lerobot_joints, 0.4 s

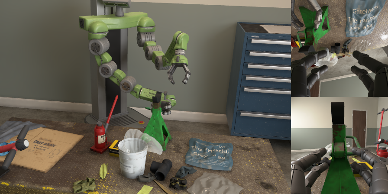R joints -35 22 24 36 42 114 -29, 630 -111 190, 54 -82 18, -83 -55 0, 52, tips 18 -34 147, 18 34 146, -18 34 146, -18 -34 146. L joints -16 67 3 69 69 -141 -69, 710 -46 381, 39 -36 -85, 82 55 15, 52, tips 19 34 146, 18 -34 146, -18 -33 146, -18 34 146. Torso joints 310. Camera 1984 -1276 1008, -73 57 -38, 61 79 2
{"right_j1.pos": -35.4, "right_j2.pos": 22.0, "right_j3.pos": 23.7, "right_j4.pos": 35.9, "right_j5.pos": 42.4, "right_j6.pos": 114.3, "right_j7.pos": -29.5, "right_grip.pos": 41, "right_thumb_x.pos": 18.4, "right_thumb_y.pos": -34.0, "right_thumb_z.pos": 146.6, "right_index_x.pos": 18.4, "right_index_y.pos": 33.8, "right_index_z.pos": 146.5, "right_middle_x.pos": -18.4, "right_middle_y.pos": 33.8, "right_middle_z.pos": 146.3, "right_ring_x.pos": -18.4, "right_ring_y.pos": -33.5, "right_ring_z.pos": 146.3, "left_j1.pos": -16.2, "left_j2.pos": 67.2, "left_j3.pos": 3.3, "left_j4.pos": 68.9, "left_j5.pos": 69.0, "left_j6.pos": -141.1, "left_j7.pos": -69.3, "left_grip.pos": 41, "left_thumb_x.pos": 18.8, "left_thumb_y.pos": 34.4, "left_thumb_z.pos": 146.2, "left_index_x.pos": 18.4, "left_index_y.pos": -33.8, "left_index_z.pos": 146.5, "left_middle_x.pos": -18.4, "left_middle_y.pos": -33.3, "left_middle_z.pos": 146.3, "left_ring_x.pos": -18.4, "left_ring_y.pos": 34.0, "left_ring_z.pos": 146.3, "t1.pos": 310.4}

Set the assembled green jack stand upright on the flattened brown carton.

{"right_j1.pos": -29.9, "right_j2.pos": 21.0, "right_j3.pos": 24.8, "right_j4.pos": 37.6, "right_j5.pos": 45.8, "right_j6.pos": 106.3, "right_j7.pos": -26.2, "right_grip.pos": 41, "right_thumb_x.pos": 18.4, "right_thumb_y.pos": -33.9, "right_thumb_z.pos": 146.6, "right_index_x.pos": 18.4, "right_index_y.pos": 33.8, "right_index_z.pos": 146.5, "right_middle_x.pos": -18.4, "right_middle_y.pos": 34.2, "right_middle_z.pos": 146.3, "right_ring_x.pos": -18.4, "right_ring_y.pos": -33.9, "right_ring_z.pos": 146.3, "left_j1.pos": -16.2, "left_j2.pos": 67.1, "left_j3.pos": 3.3, "left_j4.pos": 68.9, "left_j5.pos": 69.0, "left_j6.pos": -141.1, "left_j7.pos": -69.3, "left_grip.pos": 42, "left_thumb_x.pos": 18.8, "left_thumb_y.pos": 34.4, "left_thumb_z.pos": 146.2, "left_index_x.pos": 18.4, "left_index_y.pos": -33.9, "left_index_z.pos": 146.4, "left_middle_x.pos": -18.4, "left_middle_y.pos": -33.3, "left_middle_z.pos": 146.2, "left_ring_x.pos": -18.4, "left_ring_y.pos": 34.4, "left_ring_z.pos": 146.3, "t1.pos": 310.4}
